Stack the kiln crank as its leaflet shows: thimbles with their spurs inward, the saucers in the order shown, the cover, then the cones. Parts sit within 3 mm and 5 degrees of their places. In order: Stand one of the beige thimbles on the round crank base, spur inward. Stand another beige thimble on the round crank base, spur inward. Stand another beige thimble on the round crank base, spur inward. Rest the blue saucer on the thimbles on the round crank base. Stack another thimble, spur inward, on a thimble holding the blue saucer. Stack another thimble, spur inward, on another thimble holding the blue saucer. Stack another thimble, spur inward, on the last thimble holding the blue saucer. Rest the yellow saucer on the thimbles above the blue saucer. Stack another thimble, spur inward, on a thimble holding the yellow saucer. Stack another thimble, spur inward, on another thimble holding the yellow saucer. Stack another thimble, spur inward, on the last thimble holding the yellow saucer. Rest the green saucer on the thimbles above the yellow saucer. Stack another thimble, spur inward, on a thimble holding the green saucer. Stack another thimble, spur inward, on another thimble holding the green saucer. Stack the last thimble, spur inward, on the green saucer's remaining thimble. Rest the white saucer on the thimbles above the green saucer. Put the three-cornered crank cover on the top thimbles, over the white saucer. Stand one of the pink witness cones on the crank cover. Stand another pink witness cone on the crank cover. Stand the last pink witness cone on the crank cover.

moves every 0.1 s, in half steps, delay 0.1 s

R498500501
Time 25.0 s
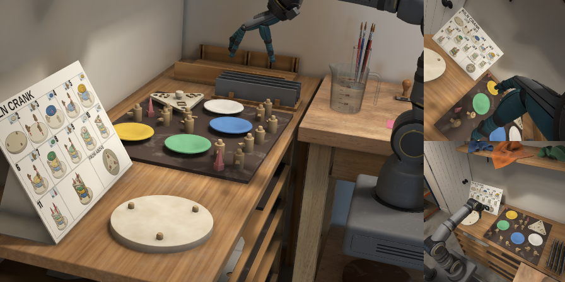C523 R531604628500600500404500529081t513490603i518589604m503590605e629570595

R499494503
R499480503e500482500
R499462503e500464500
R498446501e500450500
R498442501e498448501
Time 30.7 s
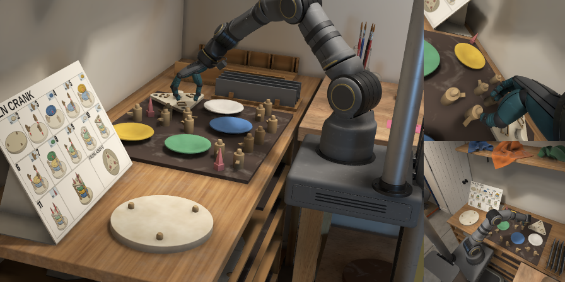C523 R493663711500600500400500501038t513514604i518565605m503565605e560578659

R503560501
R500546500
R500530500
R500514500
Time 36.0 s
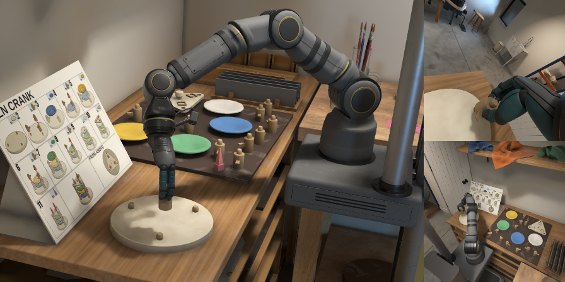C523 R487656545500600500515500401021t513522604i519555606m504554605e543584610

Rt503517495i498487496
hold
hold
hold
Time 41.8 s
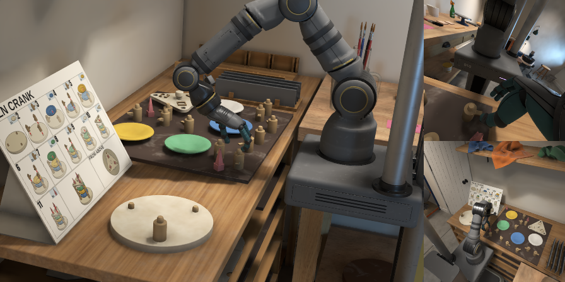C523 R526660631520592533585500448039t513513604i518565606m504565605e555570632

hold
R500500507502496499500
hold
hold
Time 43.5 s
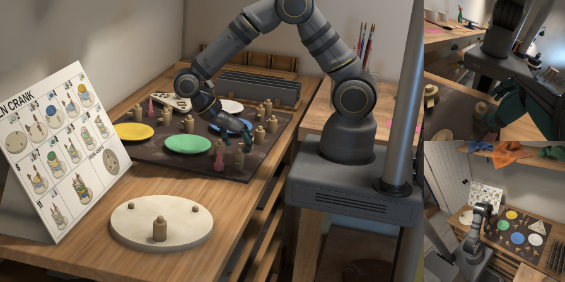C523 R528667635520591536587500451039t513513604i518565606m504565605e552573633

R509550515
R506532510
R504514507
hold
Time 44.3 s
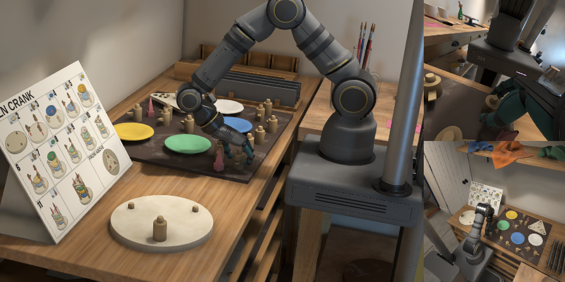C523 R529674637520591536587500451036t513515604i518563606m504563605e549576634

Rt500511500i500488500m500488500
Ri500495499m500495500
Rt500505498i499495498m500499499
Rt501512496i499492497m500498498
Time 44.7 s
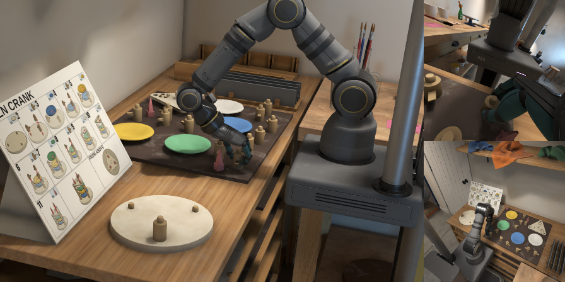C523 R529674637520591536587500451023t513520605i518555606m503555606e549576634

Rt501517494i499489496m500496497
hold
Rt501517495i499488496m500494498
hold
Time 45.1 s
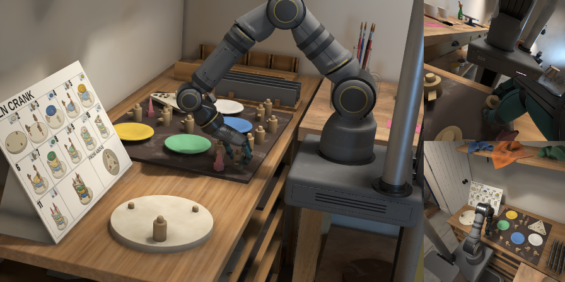C523 R529674637520591536587500451021t513522604i518555605m503556605e549576634

hold
R498476501
R497448499498502501500
R496422493498504501500
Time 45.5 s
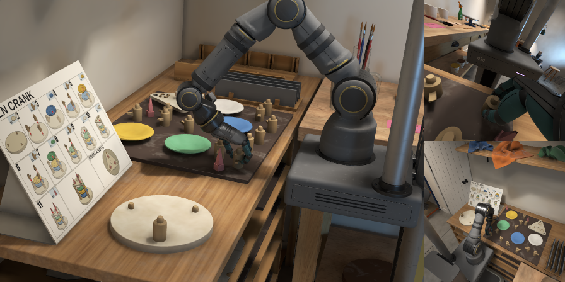C523 R529671637520591536587500451021t513522604i517555605m503556605e551574634

R492416484500508500500
R481432458500516500500
R470458432499526498500
R460486407499536498500
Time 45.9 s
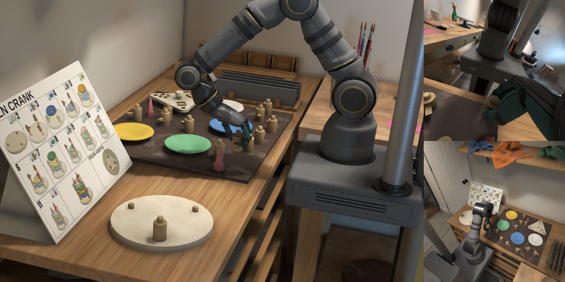C523 R527659632522591534584501445021t513522604i517555605m503556605e555570633

R454504392499544498500
R450514386500548500500
R450516383500548500500
R450516383500548500500
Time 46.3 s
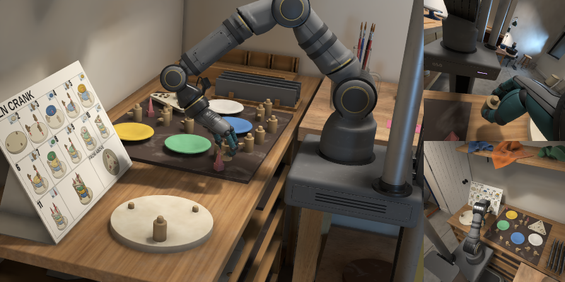C523 R518660611531591526564500423021t513522604i517555605m503556605e549575629

R450516383498548501500
R450516383498548501500
R451516385498548501500e475530466
R454516390498546501500
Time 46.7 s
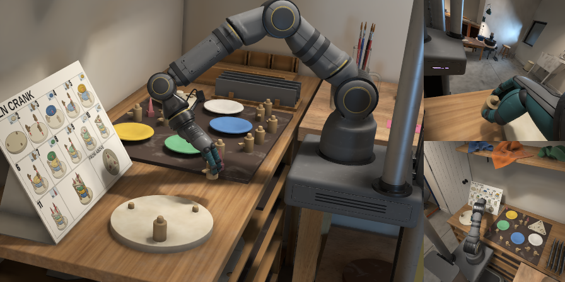C523 R511662592537591518543500410021t513522604i517555605m503556605e544580626

R457514398498542501500
R467510422498532501500
R478506448498522501500
R489504474498512501500
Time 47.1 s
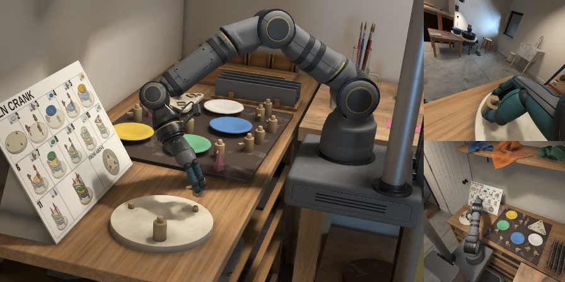C523 R504664575540591509521500402021t513522604i517555605m503556605e541585621

hold
hold
hold
hold
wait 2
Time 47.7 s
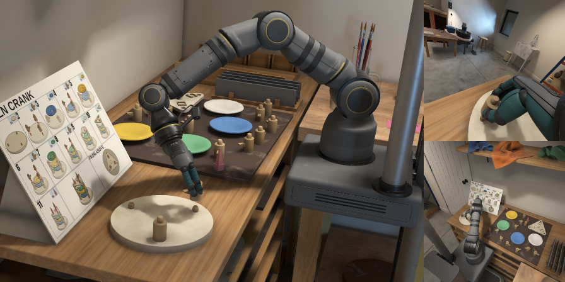C523 R503665572540591507517500402021t513522604i517555605m503556605e540586620

R502510503499500503500
R505520504498498508500
R505528504
R502528503
R501526502
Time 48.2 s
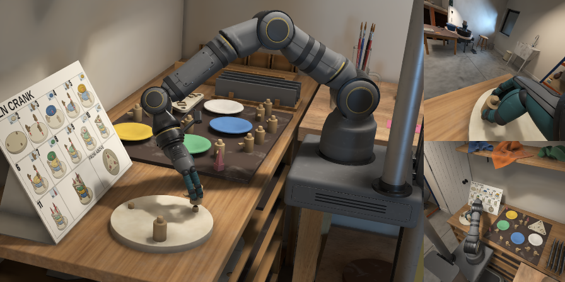C523 R503668572537593506518499402021t513522604i517555605m503556605e540585620

R499524503
R501518502
R499514503
R501508502
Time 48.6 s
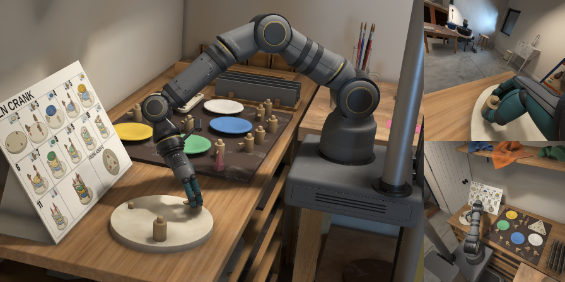C523 R503672572537593506518499402021t513522604i517555605m503555605e539588620

Rt500516496m501494498
hold
hold
R499498503
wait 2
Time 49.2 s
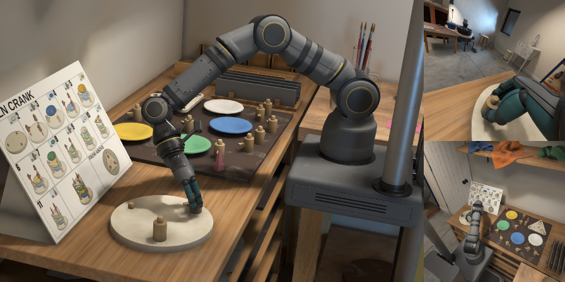C523 R503673572537593506518499402021t512521604i517555605m503555605e539588620

R501500502
Rt500510498i500493498m500496499
Rt500502500i500499500m500499500
Rt500499500i500501500m500501500
Rt500499500i500502500m500502500
Rt500498500i500502500m500502500
Rt500498500i500503500m500503500
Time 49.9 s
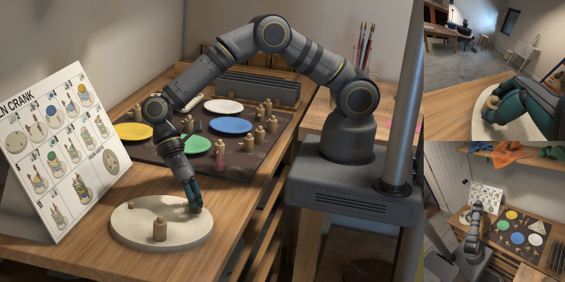C523 R503673572537593506518499402025t512519605i517556606m503557605e539588620

Rt500496500i500505500m500504500
Rt500498500m500504500
hold
hold
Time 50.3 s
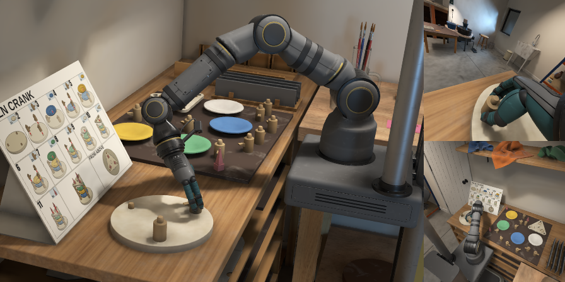C523 R503673572537593506518499402033t512516605i517561606m503562605e539588620

R499486503t501497500i500504500m500503500
R500458504
R505434516
R516428537500498500500t500499500
R525442564
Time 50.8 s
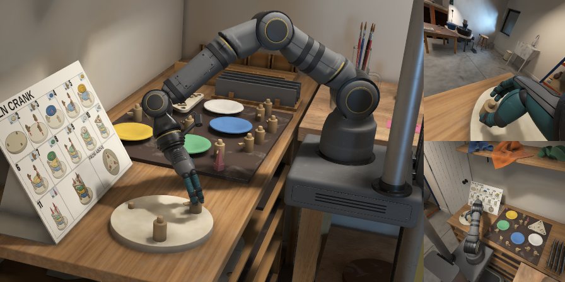C523 R503667573537593506518499402038t513514605i517565606m503564605e541585621

R537466592499496498500
R544488611501494497500
R547498621501494497500
R548502623501494497500
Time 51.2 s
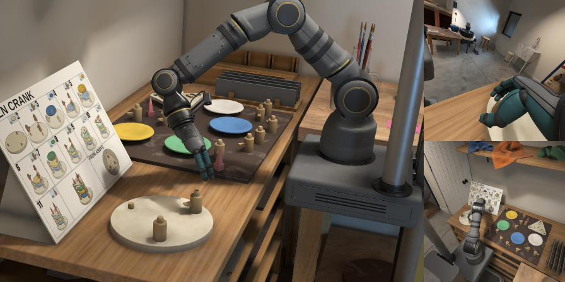C523 R510660590537593507521499402039t513514605i517565606m503565605e549575629

R548502623501494497500
R548502623501494497500
R549500624501494497500
R549502624501494497500
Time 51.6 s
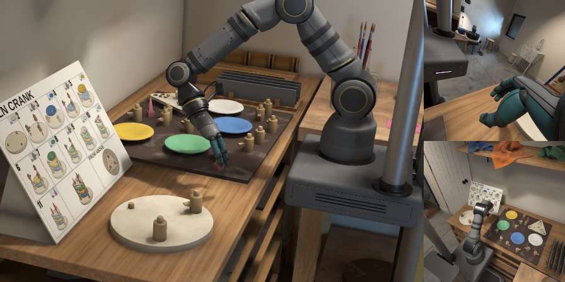C523 R519660611537592508524499403039t513513605i517565606m503565605e555571636

R549502624501494497500
R548502623502494499500
R547502624502494499500e516496523
R548502623502494499500
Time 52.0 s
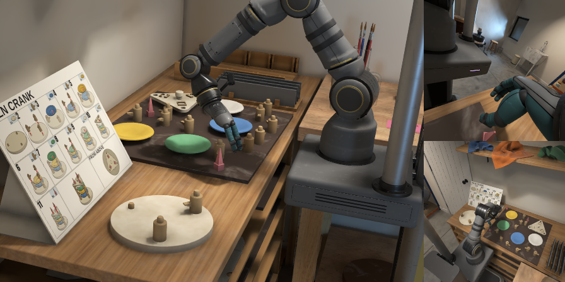C523 R526661631538592509526499404039t513513605i517565606m503565605e558569640

R548502623501494497500
R547502624502494496500
R545502625502494496500
R538502622502494499500
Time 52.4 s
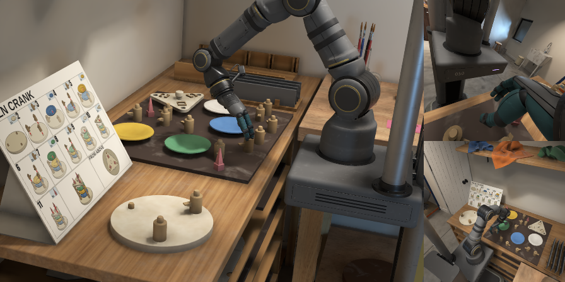C523 R535661652538592511529499404039t513513605i517565606m503565605e561570645

R529502618502494499500
R520502602502494499500
R511502575
R503500547
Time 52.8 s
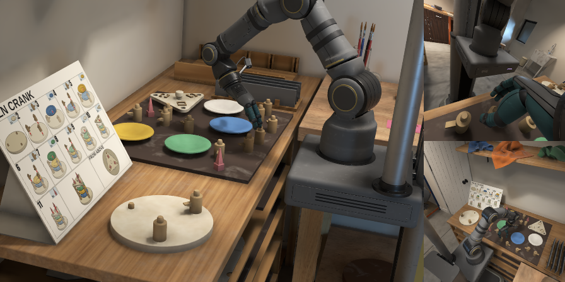C523 R541661673538592512532499405039t513513605i517565606m503565605e560573652

R500500523
hold
hold
hold
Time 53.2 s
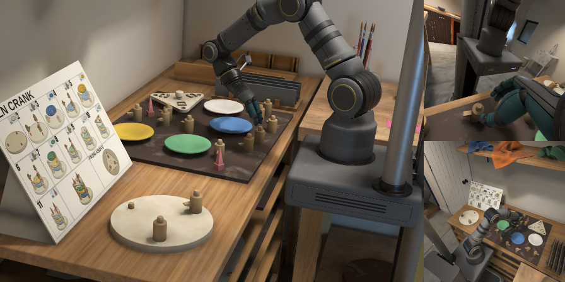C523 R541661679538591513533500406039t513513605i517565606m503565605e560575655

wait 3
R508520502
R516540504500502500500
R523558507
R521560508
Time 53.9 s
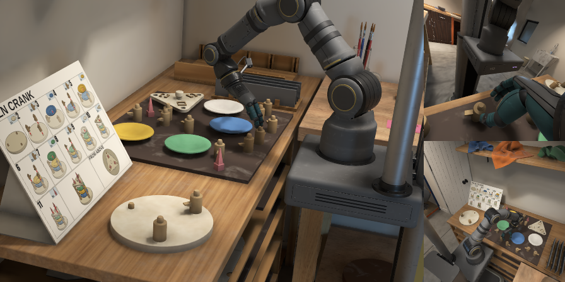C523 R543666679538591513533500405039t513513605i517565606m503565605e559577656

R518548506
R510532505
hold
R501506502
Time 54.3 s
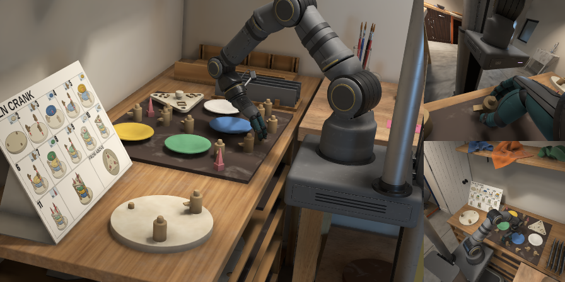C523 R546673680539591513532500405039t513513605i517565606m503565605e558579658

R500500500
Rt500503500i500497500m500497500
Rt500509500i500491500m500491500
Rt500512500i500487500m500488500
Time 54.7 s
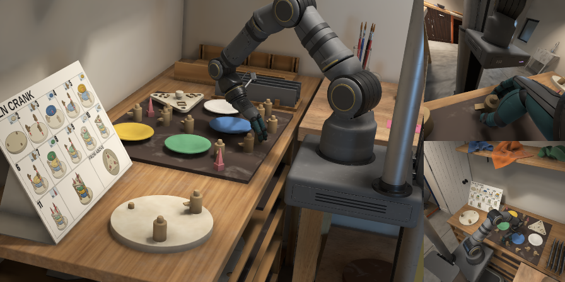C523 R546674680538591513532500405036t513515605i517564606m503563605e558580659

Rt500512500i500487500m500488500
Rt500502499i500498499m500500499
Rt501508497i500496498m501500498
Rt501515495i500493497m501498498
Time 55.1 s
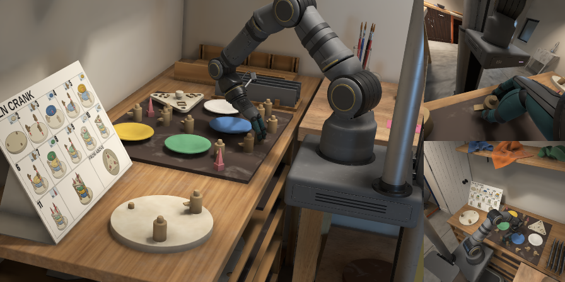C523 R546674680538591513532500405023t513520605i518556606m503556606e558580659

Rt501516495i500491497m501496498
Rt501516496i499489497m500494498
Rm500493498
hold
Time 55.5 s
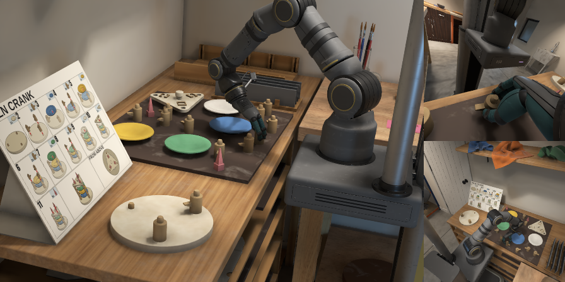C523 R546674680538591513532500405021t513522604i518556605m504557605e558580659

hold
hold
R500472500
R499444498502502499500
R493416492502506499500
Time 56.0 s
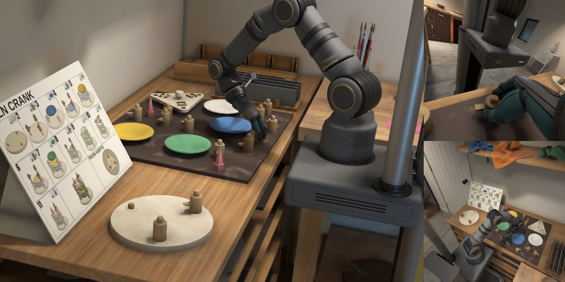C523 R546673680538591513532500405021t513522604i517556605m503556605e558579658

R482410483500512500500
R460426461499524498500
R439450438499536498500
R422474421499548498500
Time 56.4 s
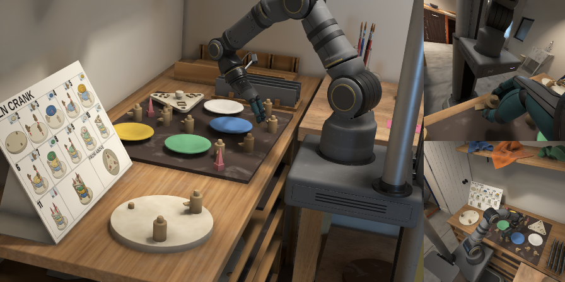C523 R541658676540591510523500403021t513522604i517556605m503556605e562572653

R412488413500554500500
R409494408498556501500
R405496405498556501500
R407496404498558501500e489494474
